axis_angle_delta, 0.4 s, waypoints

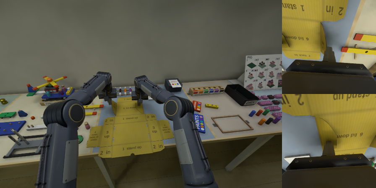R 695 -66 20, 19 6 -98, -1 100 5, 0. L 683 136 63, 18 1 -98, -1 100 1, 0. Base. Camera 57 -9 613, 78 -9 -62, -11 -99 0

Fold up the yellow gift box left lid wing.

right position: 0.0 0.0 -1.4; rotation: -0.50 0.81 0.30 0.5
left position: 0.7 -3.5 -1.1; rotation: -0.98 -0.03 -0.17 4.9
base: 0.0 0.0 0.0
